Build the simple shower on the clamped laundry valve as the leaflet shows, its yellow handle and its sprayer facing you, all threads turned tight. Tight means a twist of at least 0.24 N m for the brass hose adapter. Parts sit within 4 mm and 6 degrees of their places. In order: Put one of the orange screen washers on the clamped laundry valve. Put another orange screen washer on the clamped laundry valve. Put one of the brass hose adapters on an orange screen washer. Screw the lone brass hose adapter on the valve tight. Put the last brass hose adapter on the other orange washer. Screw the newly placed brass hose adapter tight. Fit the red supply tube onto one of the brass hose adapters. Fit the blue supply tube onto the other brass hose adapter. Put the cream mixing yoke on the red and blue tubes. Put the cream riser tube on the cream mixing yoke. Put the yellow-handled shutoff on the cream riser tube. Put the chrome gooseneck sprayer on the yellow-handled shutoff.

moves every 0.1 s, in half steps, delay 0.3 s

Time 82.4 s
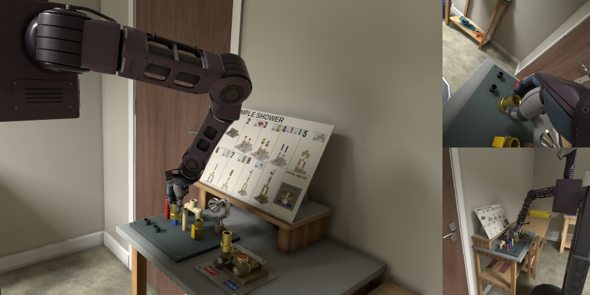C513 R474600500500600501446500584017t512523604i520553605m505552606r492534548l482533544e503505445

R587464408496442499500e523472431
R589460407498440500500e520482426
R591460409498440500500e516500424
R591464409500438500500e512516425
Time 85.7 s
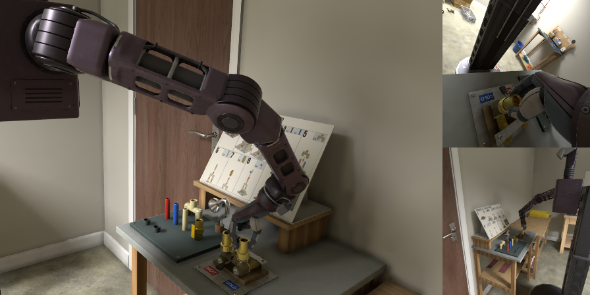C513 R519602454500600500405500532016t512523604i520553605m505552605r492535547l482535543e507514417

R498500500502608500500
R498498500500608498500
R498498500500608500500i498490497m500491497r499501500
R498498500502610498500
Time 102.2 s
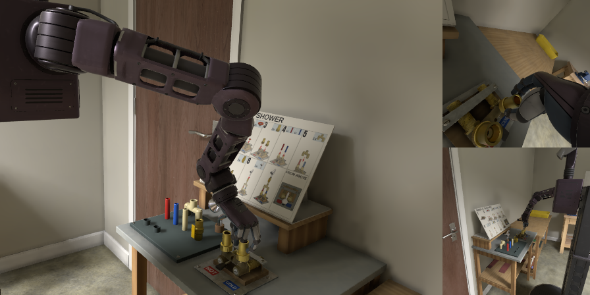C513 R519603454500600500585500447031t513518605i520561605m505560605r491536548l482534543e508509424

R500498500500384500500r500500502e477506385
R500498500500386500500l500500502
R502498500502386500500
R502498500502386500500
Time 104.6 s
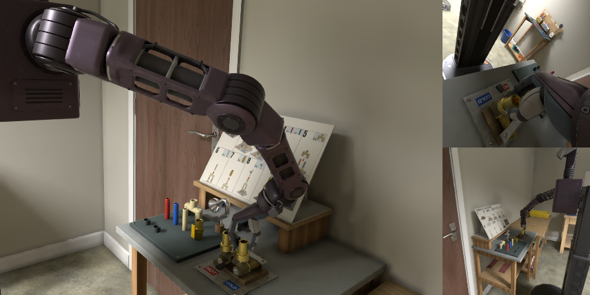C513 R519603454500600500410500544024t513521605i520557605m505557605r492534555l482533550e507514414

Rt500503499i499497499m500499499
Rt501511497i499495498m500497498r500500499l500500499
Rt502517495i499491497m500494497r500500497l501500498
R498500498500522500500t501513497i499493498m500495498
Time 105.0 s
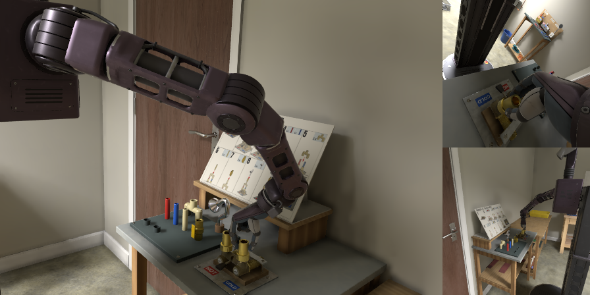C513 R519603454500600500410500544020t512520605i520554606m505552606r492534555l482533550e507514414

R496500497500560500500l501500498
R497498495500594498500i498493498m500495498r500500498l501500498
R497498495500606498500t504513497i498492498m500494498r500500498
R496498497502610500500t505515496i499491497m500493497r500500498l500500498
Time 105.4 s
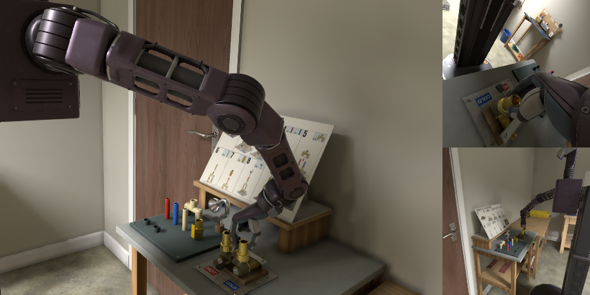C513 R519603454500600500412500548017t512523604i521553605m505552605r492534553l482533549e507514413

R498498500502610500500t506516495i499490497m500491496r500500498l500500498
R496498499502610500500r500500498
R496498499500608500500m499491496r500500498l500500498
R496498499502610500500t505517495r500501498e498492488
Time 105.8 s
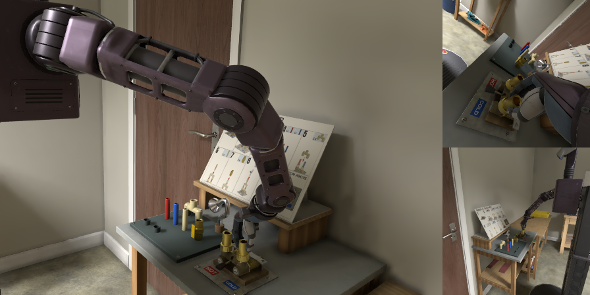C513 R519603454501600499460501591017t510523604i520553606m505553605r492534551l483533546e506510398

R496498499500610498500e489522480
R494498497498610500500
R494498497498608500500
R494500499500610500500
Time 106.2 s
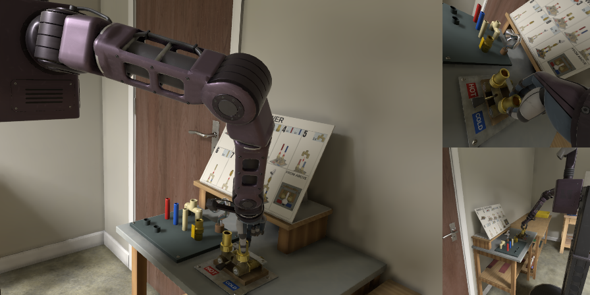C513 R519603454500600500532500595017t511523604i521552605m505552605r492534548l482533544e505506393

R494500499500608498500
R494500501500608500500t506516495r500501499l500501499e503536557
R494498501500608500500e503530569
R493500503500608500500t505516495i497489496e510508591
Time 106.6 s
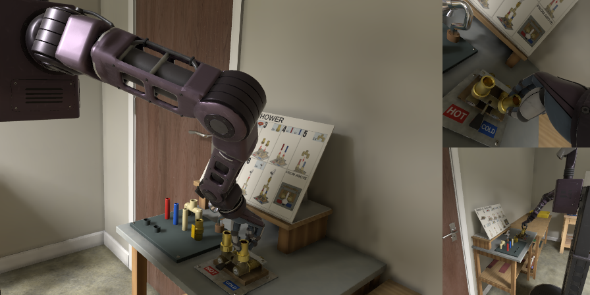C513 R519603454500600500587500549016t512524604i521553606m505552605r492535548l482533544e503513393

R493500503498606500500e518474618
R495498503498606500500e517458626
R498496502498606498500e506466608
R495496503498590498500e497484572
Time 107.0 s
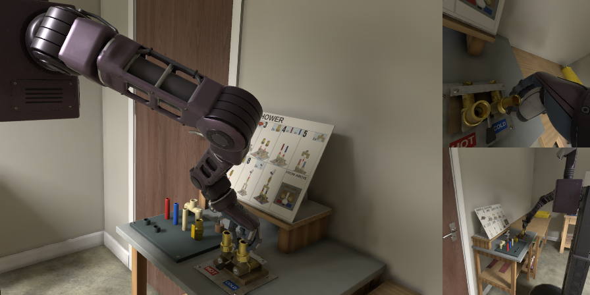C513 R519604453500600501598500478016t514524604i521554606m505552605r492536547l482534543e504519405

R498498502498554500500t502516495m500493497l500501500
R498498502
Rt501513496i498489497m500495498
Rt501511497i499491497m500496498
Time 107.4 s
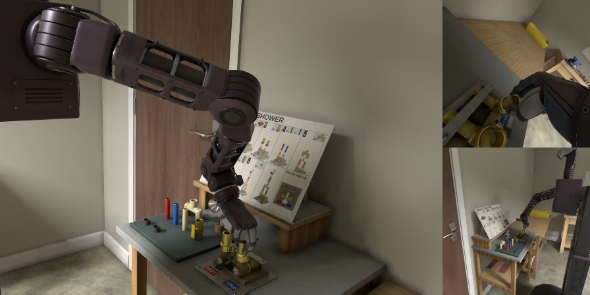C513 R519604453501600500562499422016t514524604i520554606m505551605r492536547l482534543e506513425

Rt501509498i499493498m500497499
Rt501504499i500497499m500499499
R498498502500496500500t501500500i500501500m500501500
R498498502500482500500t501497500i500503500m500503500e504488503
R498498502500464500500t501495500i499505500m500504500
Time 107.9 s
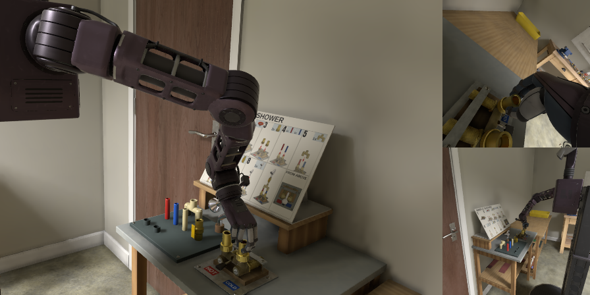C513 R519604453500600499555499417017t513523604i520554606m505552605r492536547l482535543e506513427

R498498502500434500500t500493500i499507500m500509500r500498502l500500501
R498498500500408500500t499496500r500498505l501498504
R496500497500392500500t499499500i500502499r500498505l500499503e507498426
R496500499500388500500m501501500r500500503l501498503e500514393
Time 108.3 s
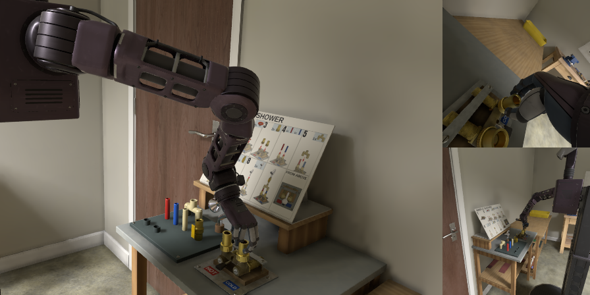C513 R519603454500600499568500427025t514519604i520558606m505556605r492536547l482535543e507511427

R496500497500386500500r500500502l500499504e491522373
R498498498502386500500r500500502e483514374
R500498500502384500500e478506383
R500498500500386500500r500500502
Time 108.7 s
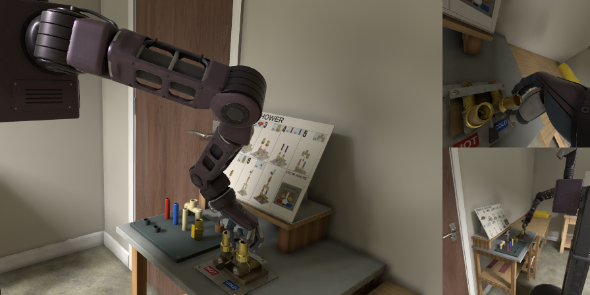C513 R518604454500600499600500491032t513517604i520561605m505562605r492534552l482533547e508510414

R502498500500384500500
R502498500500386500500
R502500500502384500500
R500500500502386500500
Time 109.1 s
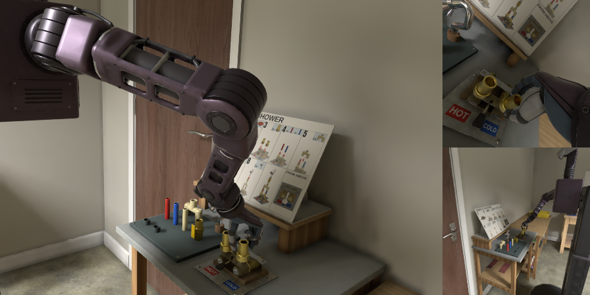C513 R518603454500600499577500563032t513517604i520561605m506562605r492534554l482532550e504511394

R500498500500386502500
R500498502498386502500e509506544
R498498502498384502500
R496500499498384502500
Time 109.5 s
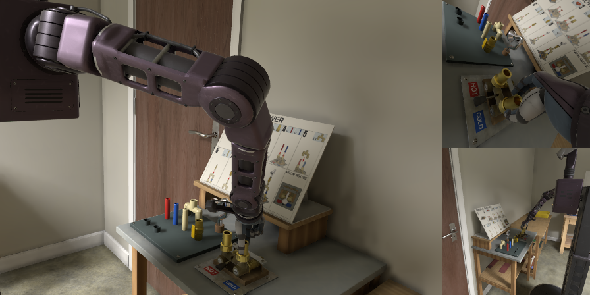C513 R519604453501600500510500599032t513517604i520561605m506562605r492534555l482532550e505507392

R496498501500386502500
R495498503500392502500
R495498503500426500500e496524552
R496498501498466500500
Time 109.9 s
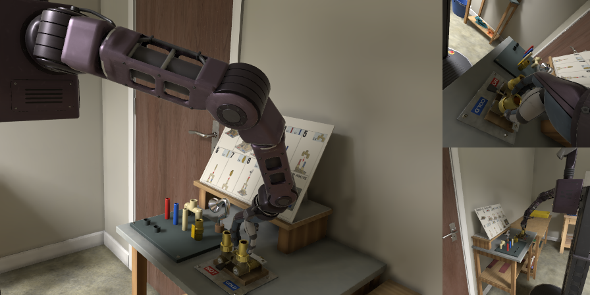C513 R519604453501600500437501577032t513517604i520561605m506562605r492534555l482532550e507509403

hold
hold
hold
Rt500504500i500497500m500495500
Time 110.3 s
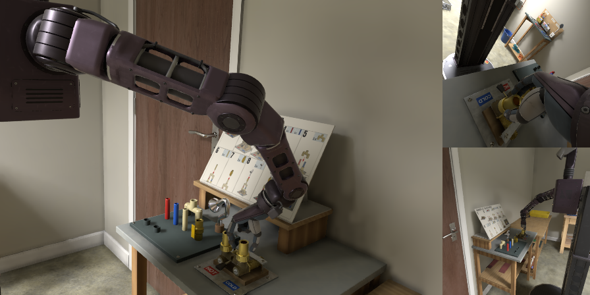C513 R519603453501600500410501544032t513517604i520561605m506562605r492534555l482532550e507514413

hold
Rt500504500i500496500m500495500
Rt499504500i500497500m500495500
Ri500497500m500495500
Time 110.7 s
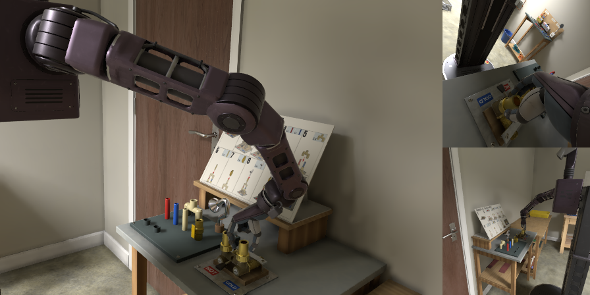C513 R519603453501600499410501544028t513519604i520560605m506559605r492534555l482532550e507514414

Rt500501500i500497500m500495500
Rt500499500i500497501m499500500
Ri500497501
Rt500499500i500496500
Ri500493500
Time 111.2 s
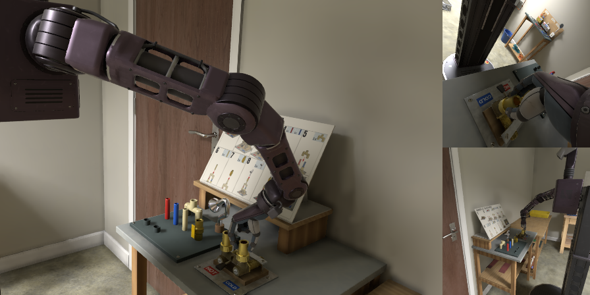C513 R519603453501600499410501544021t513522605i520556605m506554606r492534555l482532550e507514414

Rt500506499i500496499m500496499
Rt501512498i499494498m500494498r500500498l501501498
R500500502500518500500t501513497m500494498
R500502502500556500500t501512497i498493498r500500497
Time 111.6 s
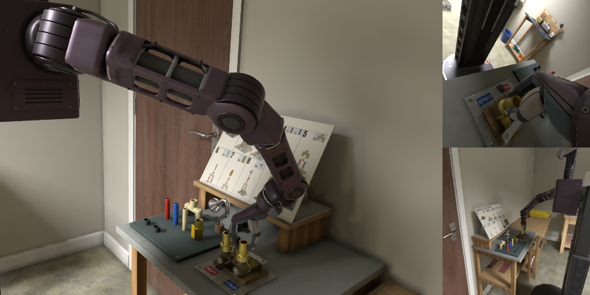C513 R519603453501600499410501544021t513520605i520553606m505555606r492534555l482532550e507514414

R498502502502590500500i498493497l500500498
R498500502502606498500t501512497i498492497m500495498r500500498
R498500502502610498500t502514496i499491497m500494497r500500498l500500498
R500500502500608500500t502516495m500493497r500500498l500500498
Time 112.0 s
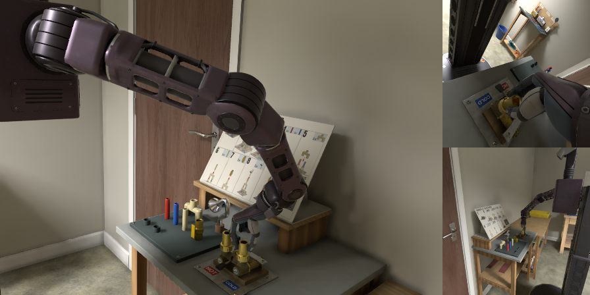C513 R519604454500600499418501557017t512523604i520553606m505553605r492534553l483533548e507513410

R500500502502608500500t503517495m500492497r500500498
R500500502502608500500i498492497r500500498l500501498
R500498502502608498500e497494483
R500498502500608498500e489518478
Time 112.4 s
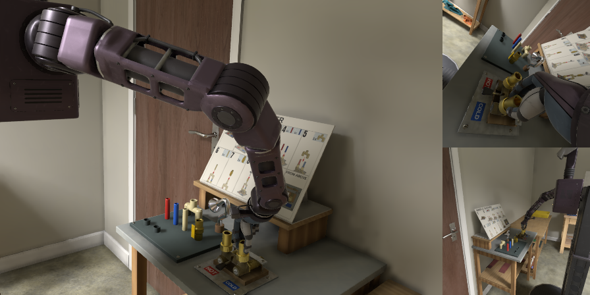C513 R519604454500600499476501597017t511523604i521552605m505553605r492534550l482533546e505509396

R498500500498608498500t504517495r499501499l500501499
R498500498498608500500
R498500498500608500500
R498500500500608498500
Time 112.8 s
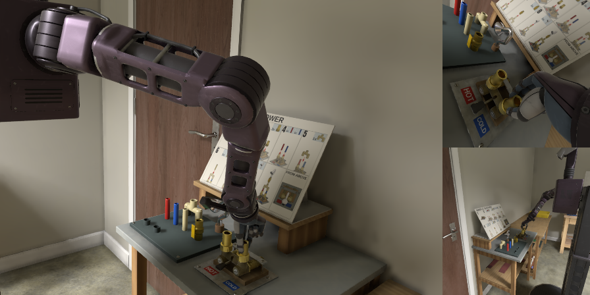C513 R519604454500600501548499588017t511523604i520551605m505553605r492533548l482534544e505508392

R496500499498608498500t504515495m499490496r500501499e502538555
R496500499498608498500
R496502501500606500500e509512586
R494500501500604500500e518474616
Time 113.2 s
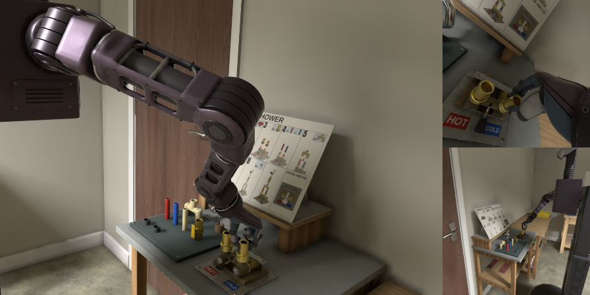C513 R519604454500600500594500534017t512524604i521553605m505554605r491534548l482535543e503516394

R496498501498604498500t501514496i498488497r500501500e519454628
R498498502498608498500e507464612
R498498502498594498500e497480583
R496498501500556500500
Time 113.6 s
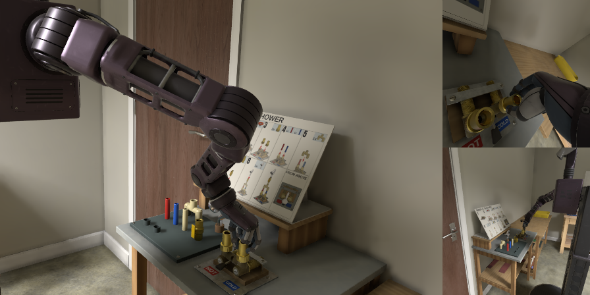C513 R519604454499600501593501463016t515525604i521554606m504554605r492535547l482535543e505518410

Rt500515495i497489496m501493497
hold
hold
R497500504t499510497i498493498m500496498
